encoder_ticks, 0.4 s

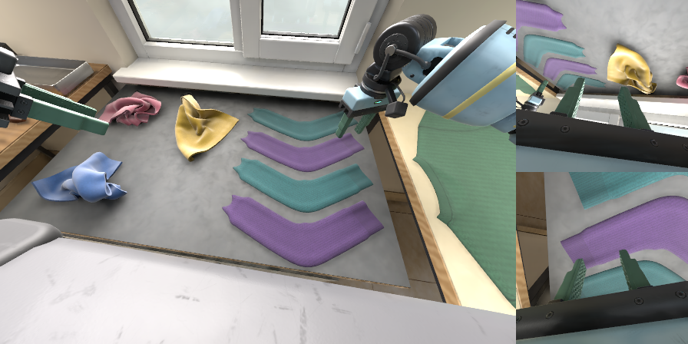R joints 123 31 -82 79 -94 96 -157, 618 -190 247, 0 0 -100, -41 91 0, 50. L joints 44 91 24 137 109 -76 19, 401 301 407, 42 -39 -82, 55 83 -11, 50. Torso joints 256. Base. Head 9 57. Camera 228 10 589, 53 8 -84, 15 -99 0
3445,2399,1119,2947,977,3138,267,50,2550,3078,2318,3602,3290,1182,2269,50,256,0,0,2048,2145,2700

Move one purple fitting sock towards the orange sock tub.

3447,2399,1119,2947,978,3139,267,50,2706,3012,2131,3544,3275,1173,2283,50,255,0,0,2048,2146,2700
